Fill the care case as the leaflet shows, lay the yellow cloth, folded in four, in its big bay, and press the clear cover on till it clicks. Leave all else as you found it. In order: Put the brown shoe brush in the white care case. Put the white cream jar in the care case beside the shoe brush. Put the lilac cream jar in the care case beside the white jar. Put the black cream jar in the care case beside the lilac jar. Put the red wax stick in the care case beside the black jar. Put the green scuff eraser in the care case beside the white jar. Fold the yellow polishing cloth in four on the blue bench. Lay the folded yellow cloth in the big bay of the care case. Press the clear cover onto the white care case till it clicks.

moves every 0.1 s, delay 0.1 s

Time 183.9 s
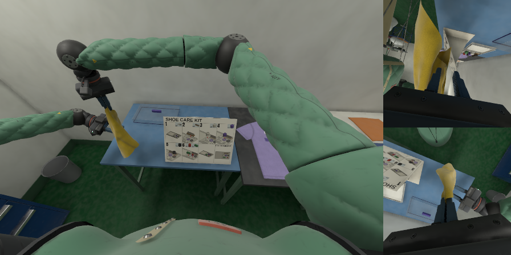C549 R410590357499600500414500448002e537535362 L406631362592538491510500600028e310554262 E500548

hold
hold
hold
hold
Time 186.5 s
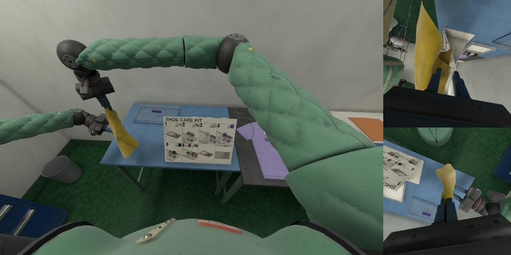C549 R410590357499600500414500448002e537535362 L406631362592538491510500600028e310554262 E500548

hold
hold
hold
hold
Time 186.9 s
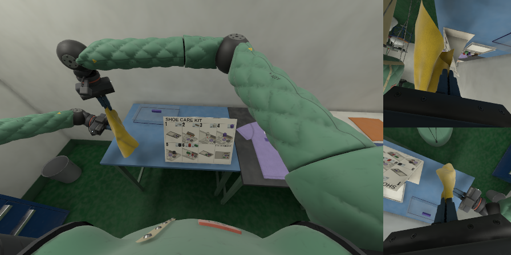C549 R410590357499600500414500448002e537535362 L406631362592537491510500600002e310554262 E500548

hold
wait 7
R502498499500502500500 L500498500500500501500
R503498500500504500500 L498498501500500503500
R504498502500507500500 L495497502501500505500
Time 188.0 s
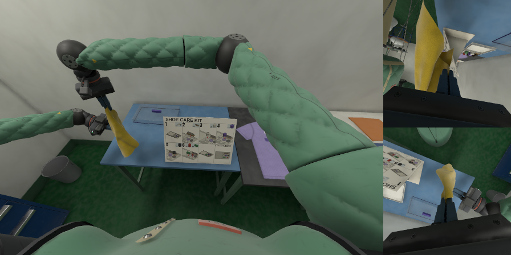C549 R410590357500600500414500449002e537535362 L406631362592538491510500600002e310554262 E500548

R506499504500511500500e497501500 L491496504501500507500
R507499506500514500500e500500500 L488495506501500509500
R507500507501517500500 L486495508501500511500
R508501508501520500500 L484495509501500513500
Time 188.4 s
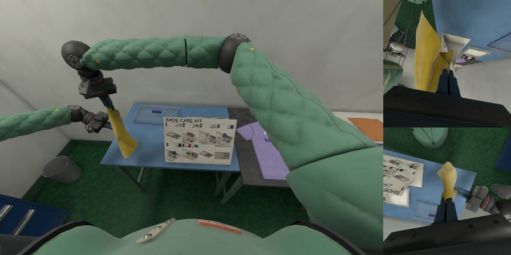C549 R412591359500600500407500463002e539535362 L402631364588547492510500600002e310552262 E500548

R508501510501522501500 L482492511501499514500
R509504511501524501500 L481491511501499516500
R508506511502525500500 L481490511502500516500
R508508512502527500500 L480489512502500517500
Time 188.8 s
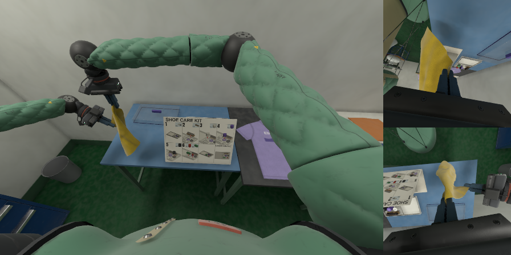C549 R415593364499600501400499496002e542534363 L393629369576564493509500600002e310550261 E500548

R507510513502529500500 L480489513501500518500
R507513514502530499500 L481489514501499518500
R506515515502530499500 L481490514502499518500
R504517515502530499500 L481491513502500518500
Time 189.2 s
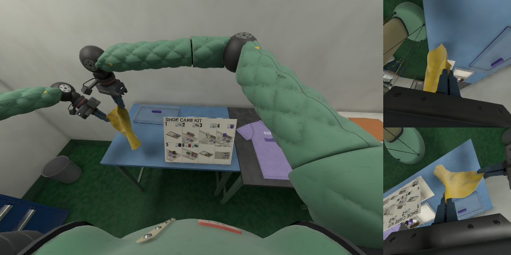C549 R417598370502600504408500538002e543535363 L384624376557582495508500600002e310547263 E500548

R503518514502530499500 L483491512501500518500
R502520514502530499500 L485491512501499518500e507490523
R501520514502529499500 L486492513501499517500e507490523
R500519513502528498500 L487493512501500516500e507492522
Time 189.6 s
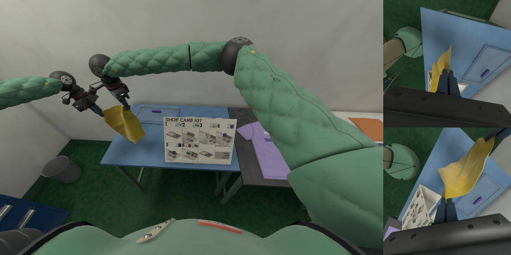C549 R418607377506600505434500576002e542538363 L376621382534594497507500600002e312543267 E500548

R500520513501527498500 L489495511501500515500e507492521
R499517512501524499500 L491497510501500513500
R499516511501523499500 L492499510501500512500
R499512509501521498500 L492501509501500510500
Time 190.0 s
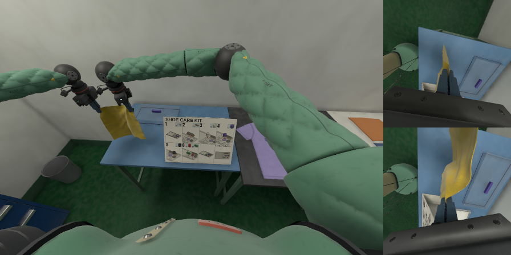C549 R418616384510599503469500595002e537542362 L371620387513599499507500600002e314540273 E500548

R499509507501519498500 L494502507501500507500
R499506506500516499500 L495502506500500505500
R499504505500512500500 L496502504500499503500
R500502503501508500500 L498502503
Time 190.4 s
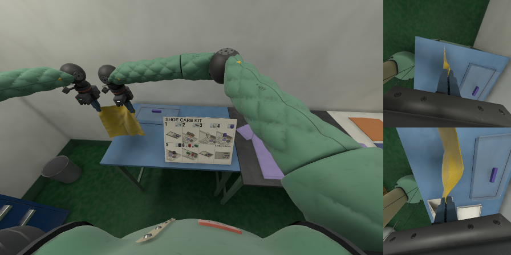C549 R417621388513599500498500600002e533546361 L367621391501600500507500600002e315538278 E500548

R501500501501505500500 L500500502
L501499500
R501498499500501500500
hold
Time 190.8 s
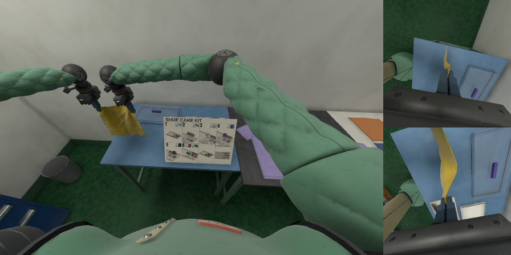C549 R417622389513599499507500600002e533546361 L366622392500600500506500600002e316539279 E500548

hold
hold
hold
hold
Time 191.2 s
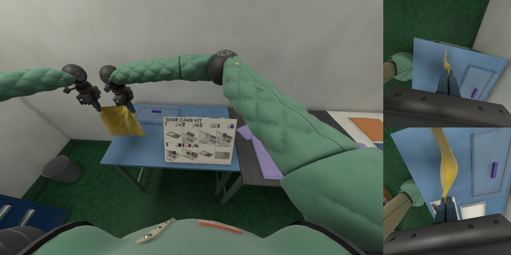C549 R416622389513599499507500600002e532546361 L366623392500600500506500600002e316539279 E500548

hold
hold
hold
hold
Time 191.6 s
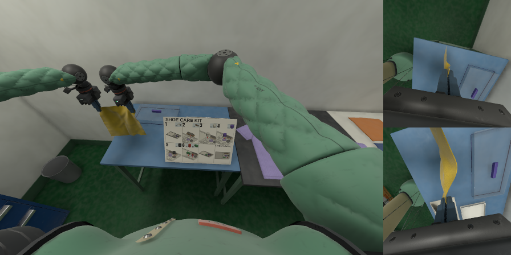C549 R416622389513599499507500600002e532546361 L366623392500600500506500600002e316539279 E500548

hold
hold
hold
hold
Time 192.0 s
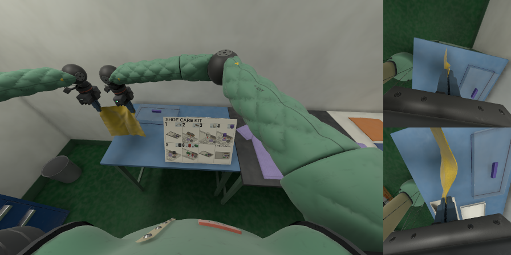C549 R416622389513599499507500600002e532546361 L366623392500600500506500600002e316539279 E500548

hold
hold
hold
hold
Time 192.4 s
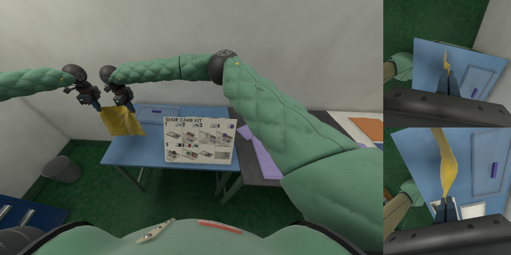C549 R416622389513599499507500600002e532546361 L366623392500600500506500600002e316539279 E500548

hold
R495500495 L493500496
R489502492 L485503493
R485503490 L482505490
R486504490500500500500 L482506489
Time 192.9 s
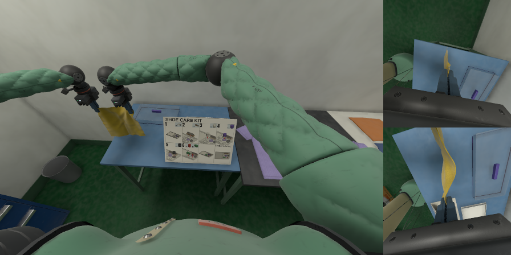C549 R414622387513599499507500600002e529547360 L363623391500600500506500600002e314540276 E500548

R491508487 L487509487
R496511484 L492512484
R499513481 L497513482
R500515479 L500514480e498504494
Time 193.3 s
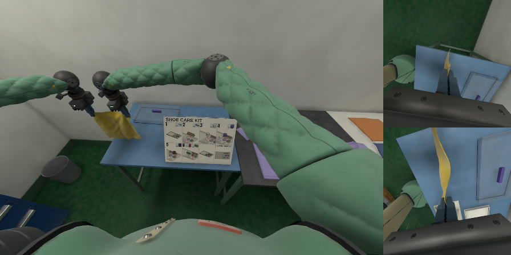C549 R409626383514599499507500600002e526549360 L357628386500600500506500600002e313542271 E500548

R500515478 L500515478e498503493
R499515477 L500515476
R499515476 L499515476
R499514475 L499514476
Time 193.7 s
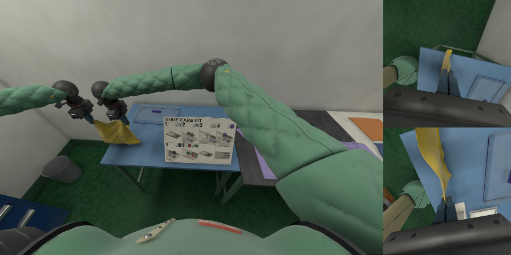C549 R408634374513599499507500600002e525553359 L356635377500600500506500600002e311544264 E500548

R500514475 L500514476
R500514476 L500514475
R500514476 L500514475
R500514475 L500514475
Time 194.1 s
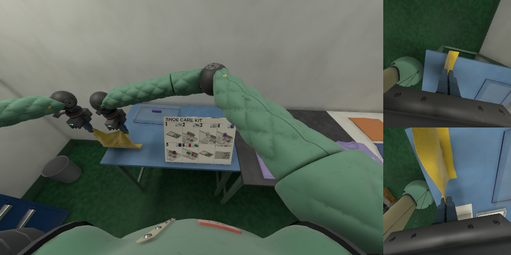C549 R408641364513599499507500600002e525557359 L355643367500600500506500600002e309547256 E500548

R500513476 L499514476
R500514475 L500514475
R500514476 L500513476
R500514476 L500514476
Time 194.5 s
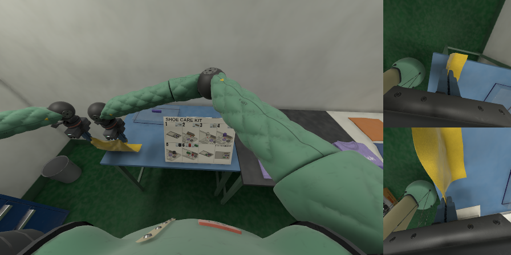C549 R407647353513599499507500600002e523560359 L354649357500600500506500600002e308550248 E500548

R500512479 L499513478
R500510481 L500510481
R500506488 L501505488
hold
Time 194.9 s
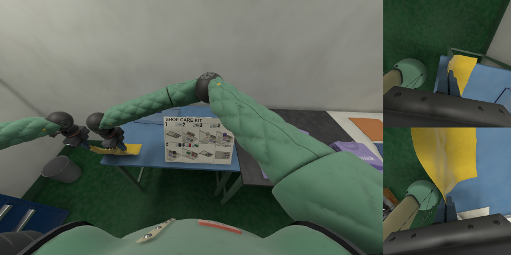C548 R407654344513599499507500600002e521564358 L354656348500600500506500600002e307552241 E500548

L501499499
hold
hold
R501498498
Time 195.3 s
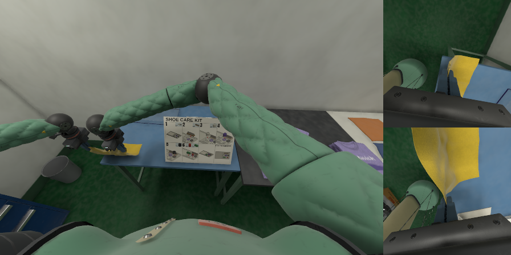C548 R407654344513599499507500600002e521565358 L354656347500600500506500600002e307552240 E500548

hold
hold
R501503509 L501502509
R502508519500500499500 L502506520
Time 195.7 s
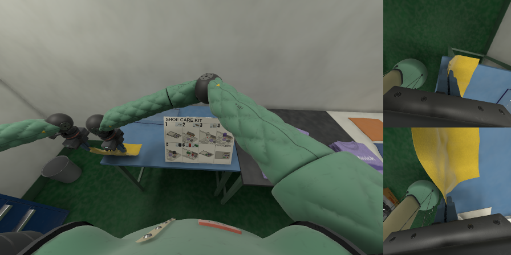C548 R406654343513599499507500600002e521565358 L354656347500600500506500600002e307552240 E500548

R502512524 L502509527
R502513523500500499500 L502510527
R502514521 L502511524
R501514518 L502512521
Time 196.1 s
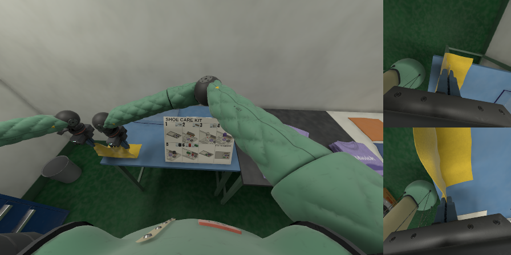C549 R407660353515599498507501600002e520567357 L354661358500600499506501600002e308551253 E500548

R501515516501500499500 L501514517
R502517515 L501516516
R502518513 L501517514
R501518511500500500500 L501518512
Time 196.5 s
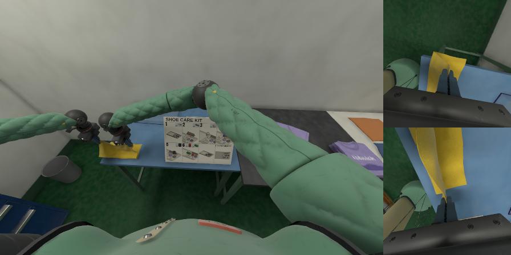C549 R407667361517599499507500600002e519571355 L354668367500600500506500600002e311552264 E500548

R501518509500500499500 L501518510
R501518507 L501519508e508505525
R501517506 L501518507e508504524
R501517507 L501518507e509506525
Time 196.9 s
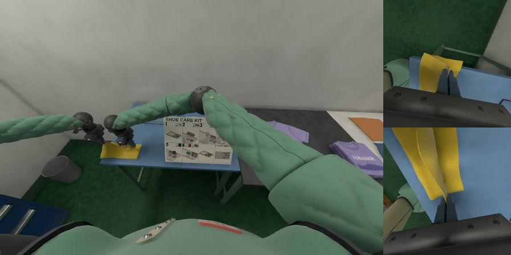C549 R407676365518598498507501600002e516576353 L354677371500600500506500600002e313553272 E500548

R501517507500500499500 L501516506e509506524
R501515506 L501515505e509506523
R501508503 L501508503e506506515
Le504507509
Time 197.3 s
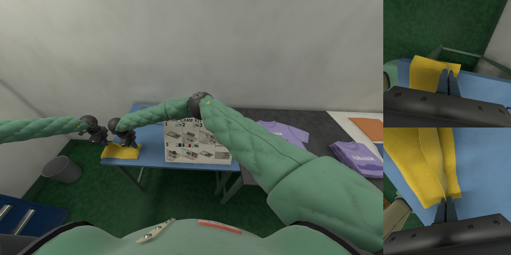C549 R407684368519598498507501600002e514581351 L354685374500600500506500600002e316555279 E500548

hold
hold
hold
hold
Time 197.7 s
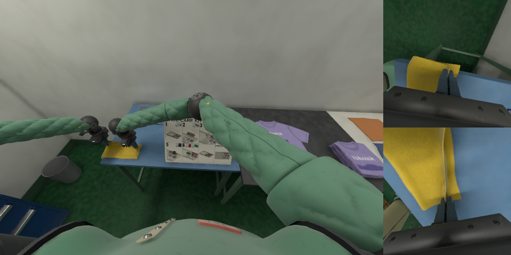C549 R407685369519598498507500600002e514582351 L354686375500600500506500600002e316556279 E500548

hold
hold
hold
R501499501 L501499500
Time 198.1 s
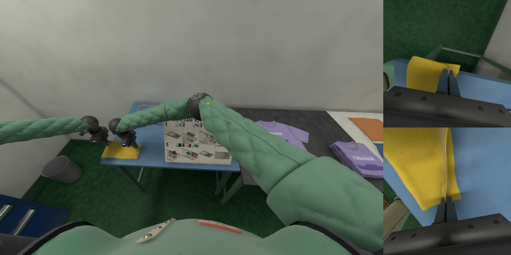C549 R407685369519598498507501600002e514582351 L354686375500600500506500600002e316556279 E500548

R502500503 L501500502
R502501505 L501500504
R502501506501500500511 L501500505500500501511
R501500506 L501499505
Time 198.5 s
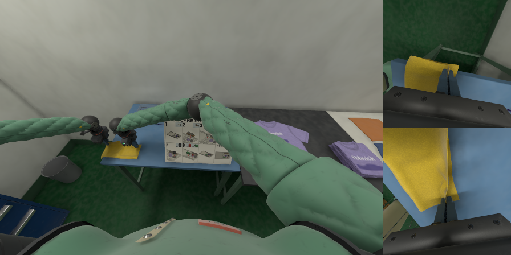C549 R407686371519598498507500600002e513582351 L354687377500600500506500600002e316556280 E500548

R501498505500500500524 L501498505500500500524
R501498505 L501498505
R502498506 L502498506
R502496506 L502497507
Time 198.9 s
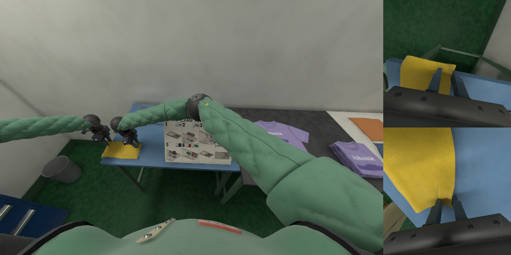C549 R407686373519598498506500600026e513583350 L354687379500600500506500600026e317557283 E500548

R502492506 L501495507
R501487505 L501490506
R502482503 L501484505501502500500
R506478494500500502500 L496483501503510500500e500496501
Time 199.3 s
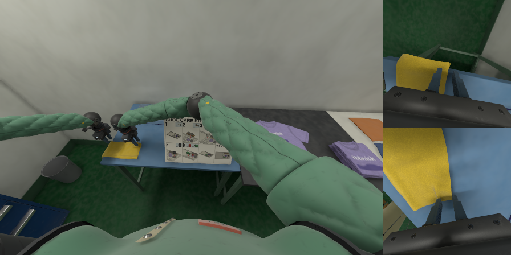C549 R408682376519598498507500600026e513581351 L355685383500600500507500600026e318557284 E500548

R511477486500500503500 L491484498504519500503
R516475479501500504500 L490484497505524499500
R519474474501501504500 L490485496506525498500
R523477469500501505500 L489486494505524498500
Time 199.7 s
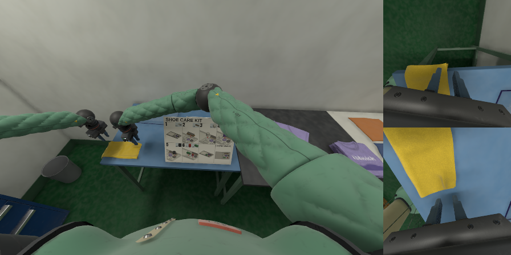C549 R413672370514599500507499600026e522574356 L351678383502600506535494594029e316554278 E500548

R527479463499501505500 L487488493505524497500
R529481460499501505500 L490492492507522495500
R531482460500500505500 L492495491509520493500
R534483460500501506500 L493497490511520490503
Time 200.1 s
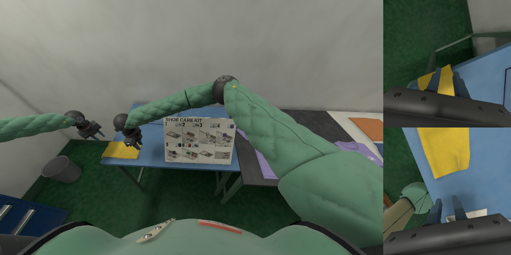C549 R424664354506600500508500600026e538569361 L346674380512598513564482575029e312554268 E500548

R537486463500501505500 L496498491511519488500
R543491468e537495504 L496501490510519487500
R548495474499500501500e538494503 L497502491509519487500
R551499480 L497502491508519486500
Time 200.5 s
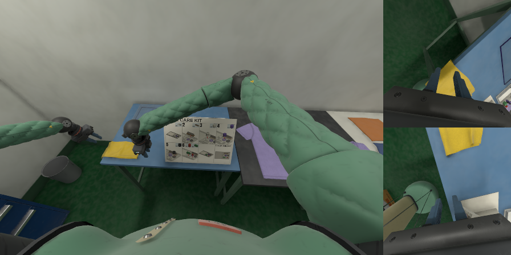C548 R440659340500600501508499600026e556565364 L343675377534592521577460549032e309555259 E500548

R553502483 L498502491507519485500
R554502484 L498502491507519485500
R553502485 L499502491506518485500
R554503485 L498502490504519484500e508516528
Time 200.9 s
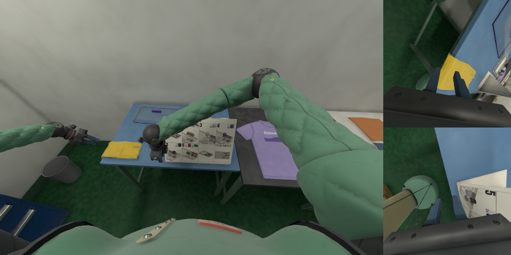C549 R463659332499600500508500600026e576563364 L341677373559579517576439522032e309558259 E500548

R553503484e541498493 L498501491503519484503e511516535
R552502485e542496491 L498501492502519483500e513522539
R549502486e541498490 L498502491501518485500
R540502488e534499491 L499502493500511491500
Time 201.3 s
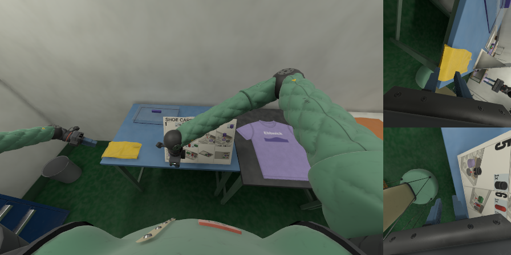C549 R485661326499600500509500600026e596561360 L340678370579562500562421500035e312564268 E500548

R528500492e521499493 L500499497500504497500
R515499495e508498497 L501498498
hold
hold
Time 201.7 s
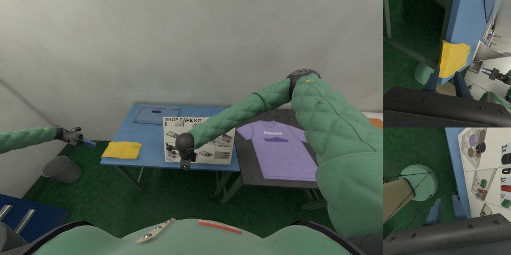C549 R495661323500600500508500600026e607561357 L339679369582557495557418496035e314567273 E500548

hold
R501499499
hold
L502501498500499496500
